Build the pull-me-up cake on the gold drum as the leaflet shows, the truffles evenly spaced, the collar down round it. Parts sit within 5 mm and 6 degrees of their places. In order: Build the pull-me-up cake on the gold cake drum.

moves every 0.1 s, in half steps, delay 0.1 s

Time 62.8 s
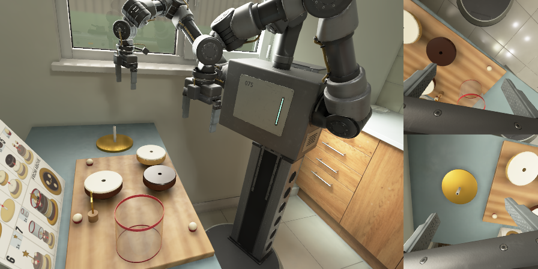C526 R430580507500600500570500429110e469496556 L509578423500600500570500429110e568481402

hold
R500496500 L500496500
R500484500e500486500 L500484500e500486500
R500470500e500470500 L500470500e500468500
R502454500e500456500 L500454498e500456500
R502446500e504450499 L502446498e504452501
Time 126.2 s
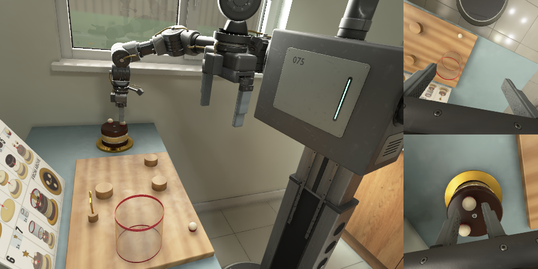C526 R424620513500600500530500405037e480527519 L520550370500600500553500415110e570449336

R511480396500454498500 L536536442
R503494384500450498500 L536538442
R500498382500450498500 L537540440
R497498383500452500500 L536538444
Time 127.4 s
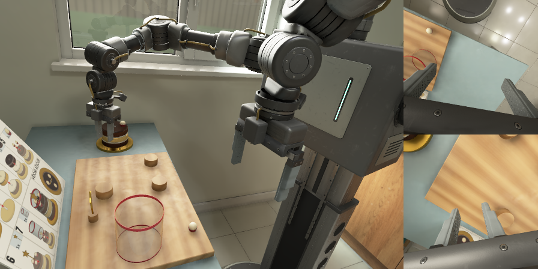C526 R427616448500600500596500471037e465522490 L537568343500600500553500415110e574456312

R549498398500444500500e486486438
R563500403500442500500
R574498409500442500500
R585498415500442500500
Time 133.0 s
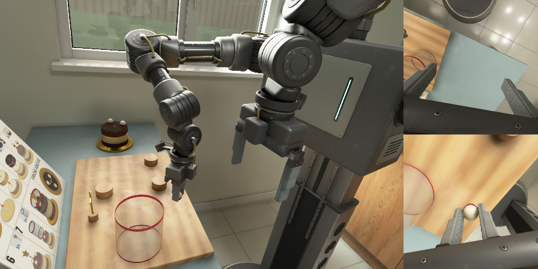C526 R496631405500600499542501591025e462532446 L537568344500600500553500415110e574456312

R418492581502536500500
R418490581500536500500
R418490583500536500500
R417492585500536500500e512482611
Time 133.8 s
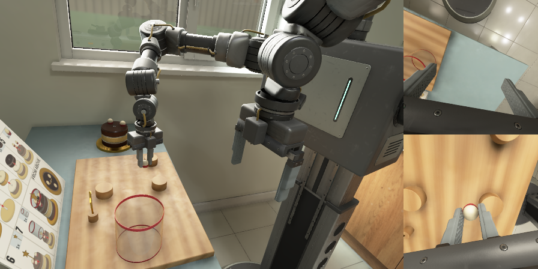C526 R463628439500600500581500559025e465526491 L537568344500600500553500415110e574456312

R425492589500538500500e528494573
R424492591500536500500e527494567
R426490591500536500500e528498555
R428490591502536502500e525500548
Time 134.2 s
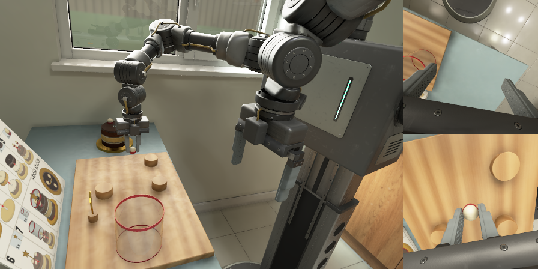C526 R450626455500600500592500539025e469525501 L537568344500600500553500415110e574456312

R430490594502538502500e522500541
R432490594500538500500e518496530
R432490594500538500500
R431492596502536500500
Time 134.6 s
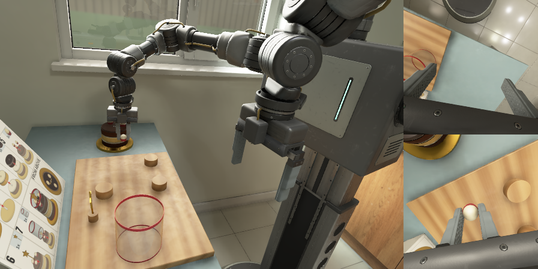C526 R436624473500600499599500514025e474525510 L537568344500600500553500415110e574456312

R434494595502536500500
R434494595500536500500
R435496591500536502500
R438508581502532502500
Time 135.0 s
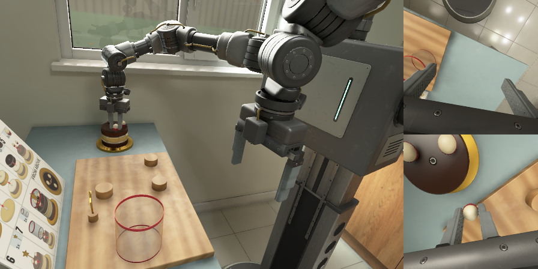C526 R421623495501600499599499485025e474527510 L537568344500600500553500415110e574456312

R450524565502526502500
R470536539502516500500
R487540516
R498526502
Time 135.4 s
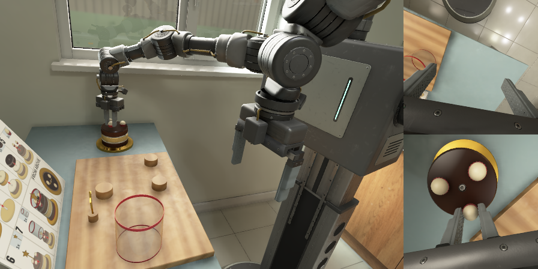C526 R414628504500600499596499473025e471531504 L537568344500600500553500415110e574456312

R500510500
hold
hold
R500500498
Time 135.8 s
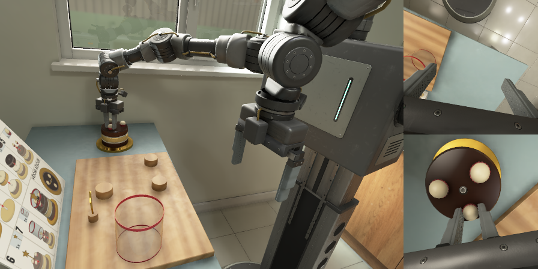C526 R414630504500600500596500473025e470534502 L537568344500600500553500415110e574456312

R500500498500500500512
hold
hold
hold
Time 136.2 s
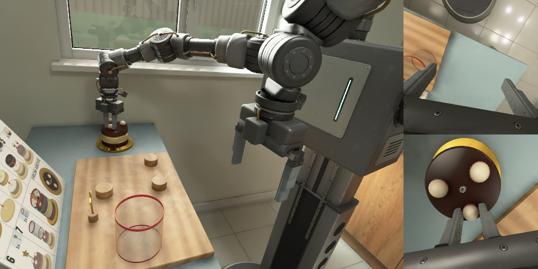C526 R414630504500600500596500473037e470534502 L537568344500600500553500415110e574456312

hold
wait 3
R500474500500500500493
R501448496
R504432480500498500500
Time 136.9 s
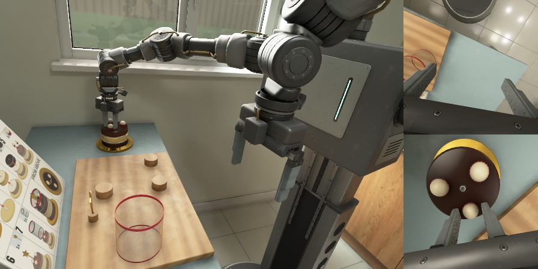C526 R413626504500600500596500473030e471531504 L537568344500600500553500415110e574456312

R510436459500494500500
R517456428500488500500
R521478406500484500500
R522492392500482500500
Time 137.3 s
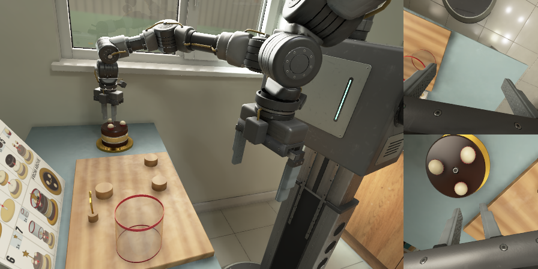C526 R417616492500600500598500480030e472525506 L537568344500600500553500415110e574456312

R523496388500482500500
R523498388500482498500
R524498391500482498500
R524498391498484500500e481492455
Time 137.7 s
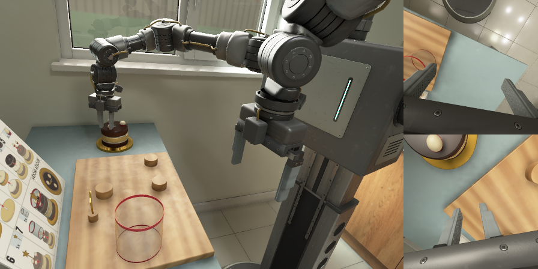C526 R420616472500600500600500491030e470524502 L537568344500600500553500415110e574456312

R524498393498484500500
R524498391500482500500
R524498391500482500500
R524500391500482500500
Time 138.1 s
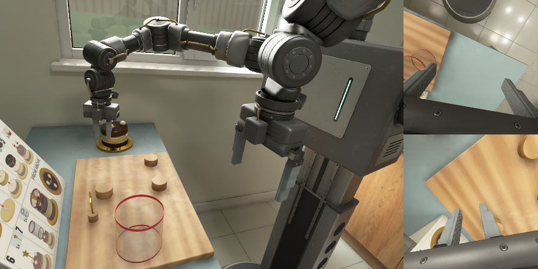C526 R426616448500600500600500504030e464523488 L537568344500600500553500415110e574456312

R524500391498482500500
R524500393500482500500
R522500390500484500500e484496417
R522502392500484500500e489496412
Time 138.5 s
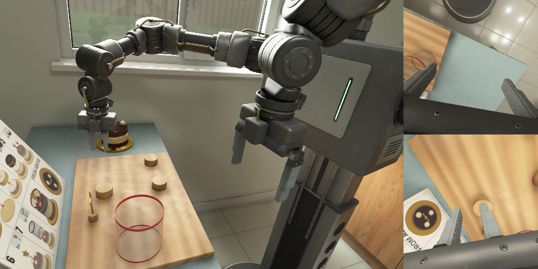C526 R430616428500600500599500515030e462524477 L537568344500600500553500415110e574456312

R524502393498482500500e494500409
R524504391500482500500 Le500500500
R524506393500484500500e501506406
R523510399500484500500e507508407
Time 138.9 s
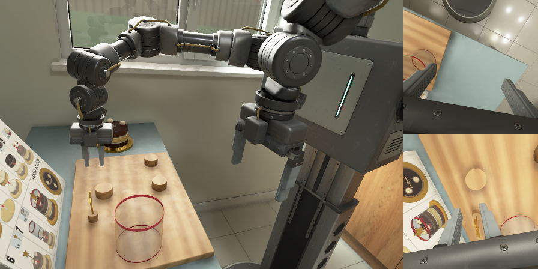C526 R435617404500600500596500528030e461525454 L537569344500600500553500415110e573456312

R519504406498486500500e511500415
R517512426500488500500e513512427
R512516449500492500500e510514449
R505512475
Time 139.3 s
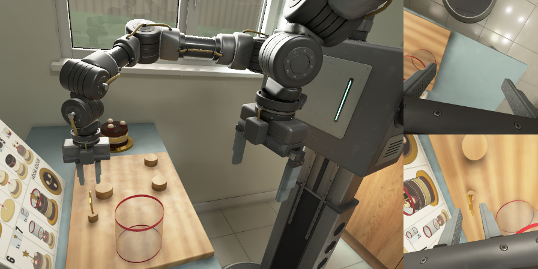C526 R438619388500600500593500536030e463526439 L537568343500600500553500415110e574456312

hold
hold
hold
hold
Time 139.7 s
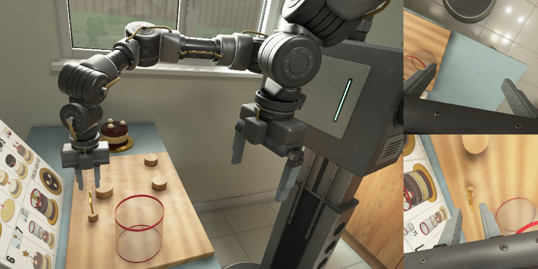C526 R438620387500600500593500536030e463527438 L537568344500600500553500415110e574456313

R500518500
R500536500
R502546502
R500544502
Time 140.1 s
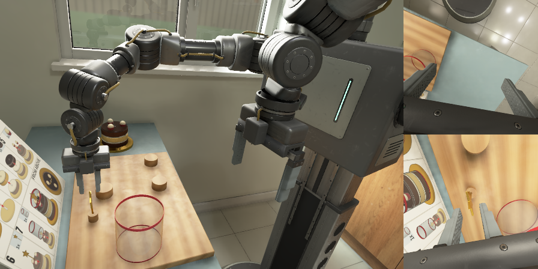C526 R439624387500600500593500536030e463529437 L537568343500600500553500415110e574456313

R502542502
R502534500
R500520500
R500506500
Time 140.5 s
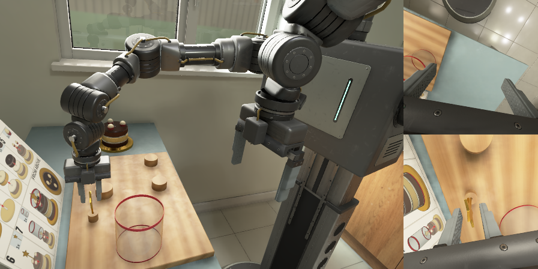C526 R439632388500600500593500536030e464535436 L537568344500600500553500415110e574456313

hold
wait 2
R500500500500498500470
hold
R500500500500500500500
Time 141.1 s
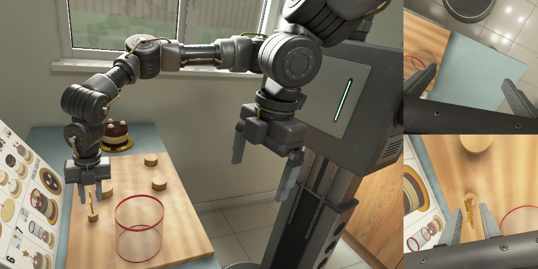C526 R439632388500600500593500537025e464535436 L537568344500600500553500415110e574456312

hold
hold
hold
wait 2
R500472500
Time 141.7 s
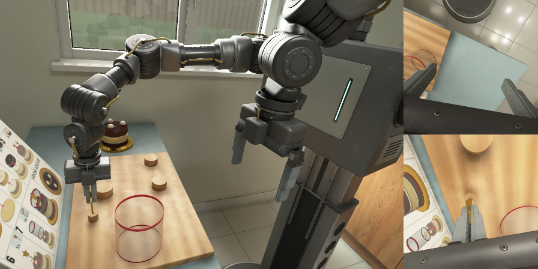C526 R439632388500600500593500537004e464535436 L537568344500600500553500415110e574456312

R500442500
R500414500
R500404502
R499394504e499418514
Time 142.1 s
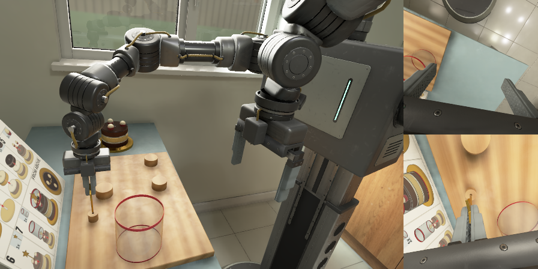C526 R439623388500600500593500537004e463529438 L537568344500600500553500415110e574456312

R499394516500504500500e501408523
R492410547500512500500e499418547
R486434581500520498500e495442575
R480468606500524498500e494468591
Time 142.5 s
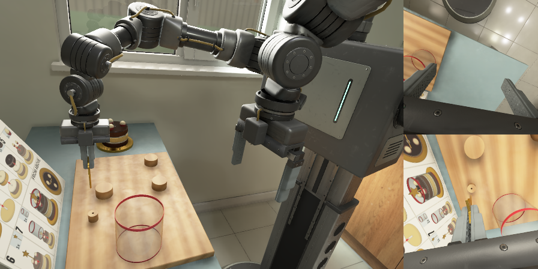C526 R438602392499600500594501534004e463513445 L537568343500600500553500415110e574456312

R476488616500526498500
R476498620500528500500
R478500616500528500500
R481500614500528500500
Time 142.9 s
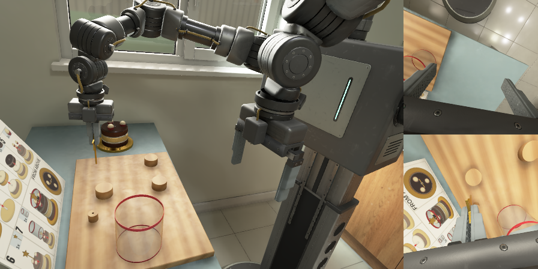C526 R433598417500600499599500514004e462509470 L537568344500600500553500415110e574456312

R480498616502528500500
R478500616502528500500e517502585
R476500618500528500500e519502577
R478502616500528500500e523506578
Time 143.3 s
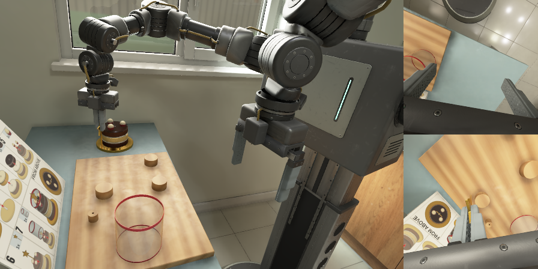C526 R429598437500600500600500497004e464510483 L537568344500600500553500415110e574456312

R479500614500528500500e524508572
R480500616502528500500e525508566
R478498616500528500500
R478500616500528500500
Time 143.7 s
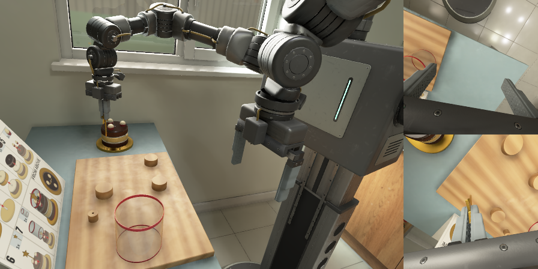C526 R425598461500600500597500477004e469512499 L537568344500600500553500415110e574456312

R478500616500528500500
R478500616502528500500
R476500616502528500500
R476502616502528500500
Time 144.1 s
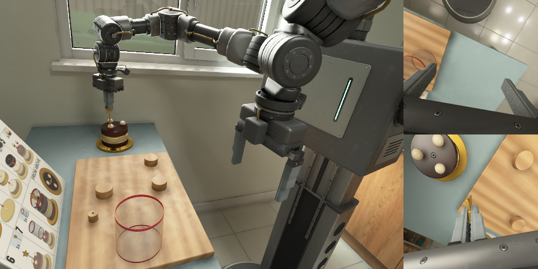C526 R421598484500600499591499458004e474514509 L537568344500600500553500415110e574456312

R479510612502526500500
R482532598502524500500
R486554579502520500500
R490562547502512500500
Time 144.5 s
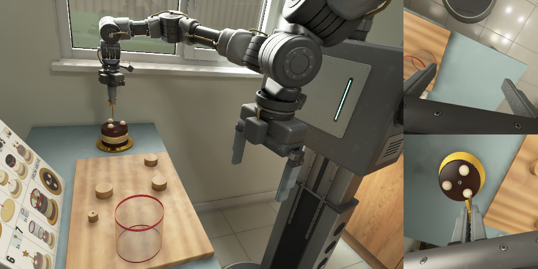C526 R416601506500600499582499442004e475518511 L537568344500600500553500415110e574456312

R495554524
R497532505
R500512500
hold
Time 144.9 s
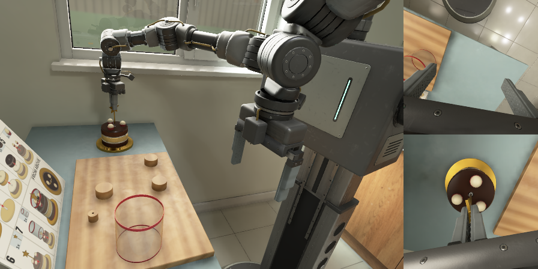C526 R415612513500600500579500438004e473524509 L537568344500600500553500415110e574456312

hold
hold
R500510500
R500522500
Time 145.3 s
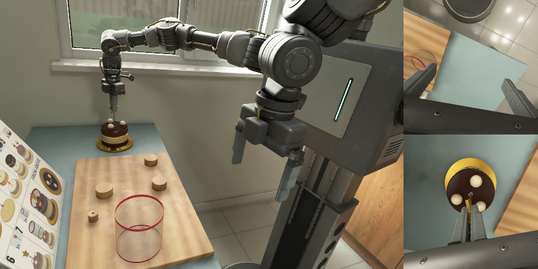C526 R415612513500600500579500438004e473524509 L537568344500600500553500415110e574456312

R500532498
R500534498
R500536500
R500536500
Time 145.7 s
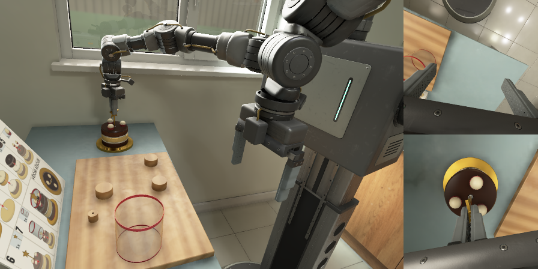C526 R415617513500600500579500438004e473527508 L537568344500600500553500415110e574456312

R500524500
hold
hold
R502500500500500500527
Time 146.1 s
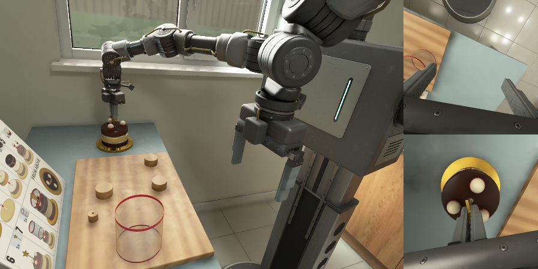C526 R415622513500600500579500438004e472529507 L537568344500600500553500415110e574456312

hold
R500500500
hold
hold
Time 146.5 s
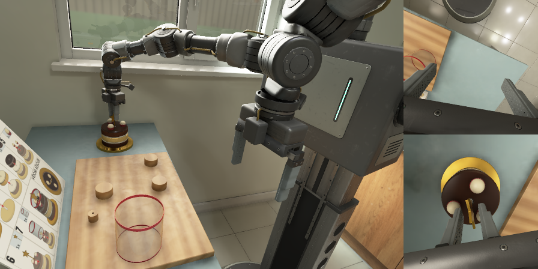C526 R415622513500600500579500438031e472530507 L537568344500600500553500415110e574456312

hold
hold
hold
R500472500
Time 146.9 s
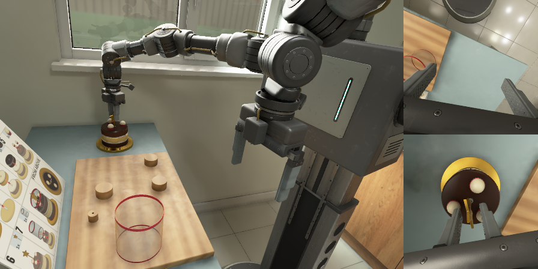C526 R415622513500600500579500438031e472530507 L537568344500600500553500415110e574456312

R501444496500498502500
R509430477498488502500
R516438452497476504500
R518460420495460505500
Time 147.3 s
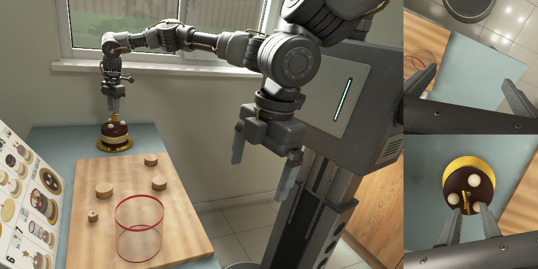C526 R416612510499600499582500442031e474525510 L537568344500600500553500415110e574456312

R517482395494448507500
R516496383494444507500
R512500380494444507500
R510498380494444507500
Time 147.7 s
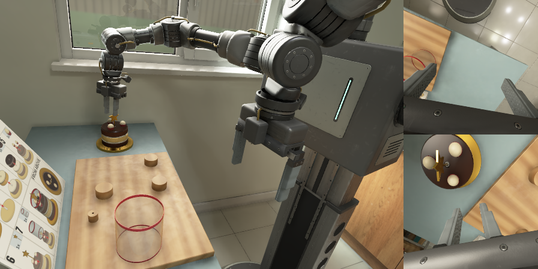C526 R419608487495600494598504479031e476521513 L537568344500600500553500415110e574456312

R512498380496442509500e483488472
R514498380496442511500
R518498381496442511500
R520498382496444511500
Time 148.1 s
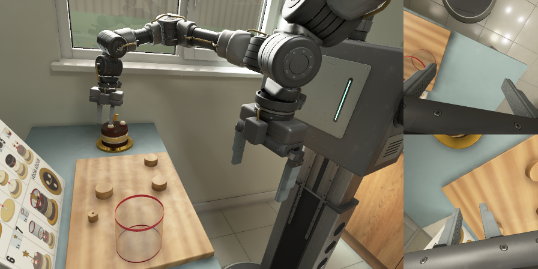C526 R421608465491599490599510514031e473519509 L537568344500600500553500415110e574456313

R522498382497442514500
R526498381499440516500
R531500386499440516500e479488451
R541500388499440516500
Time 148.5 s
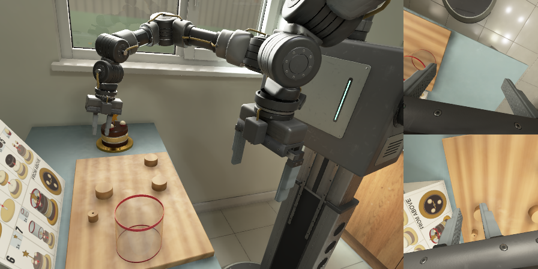C526 R427608439487598484580520556031e468518498 L537568344500600500553500415110e574456313

R547498389500438518500
R554498395502440519500
R560498398502438521500
R567498401502438521500
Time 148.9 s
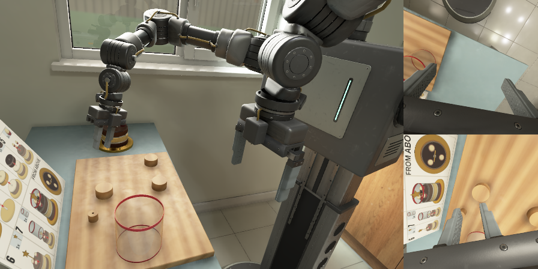C526 R436608420483596479551527581031e465517490 L537568344500600500553500415110e574456313

R573498405504438521500e485490434
R578498410504442521500e487488426
R583500413505442524500e489488424
R586502420505442524500e492496419
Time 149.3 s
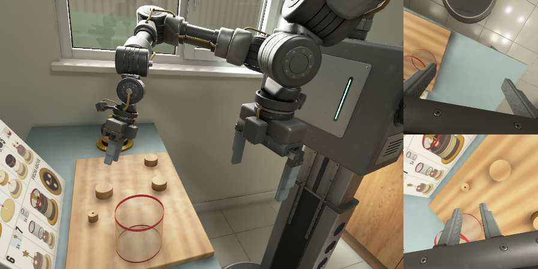C526 R451608401478594473509529595031e462515476 L537568344500600500553500415110e574456312

R587502422505442524500e495494413
R591502425505444524500
R592504427507446526500
R592506427509446526500
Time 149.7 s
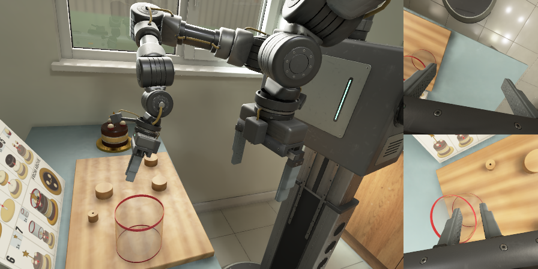C526 R468608385474591467466523591031e461514458 L537568344500600500553500415110e574456313

R591508427509446526500
R586514428509448526500e533506370
R577518434507454524500e539508377
R558526446506464520500
